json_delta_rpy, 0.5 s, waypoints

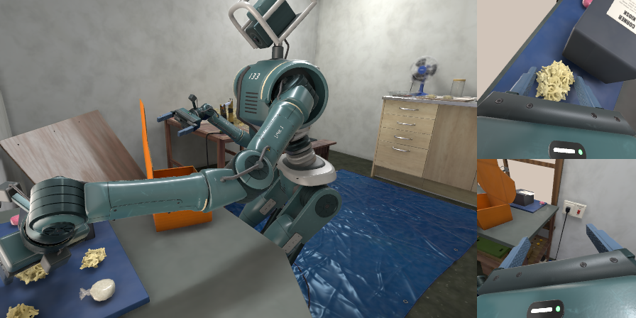R 401 -187 145, 73 66 -16, 67 -65 37, 110. L 611 458 32, 49 -47 -73, -70 -72 0, 74. Base. Camera 339 921 358, -18 -93 -31, -98 19 1

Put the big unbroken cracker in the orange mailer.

{"right": {"position": {"x": 0.0, "y": 0.1, "z": 0.0}}, "left": {"position": {"x": -14.1, "y": 8.4, "z": 35.4}, "rotation": {"roll": 0.0, "pitch": 0.1, "yaw": 0.1}, "grip": 0.67}, "base": {"forward": -0.2, "left": -0.1, "turn_left": 0.0}}
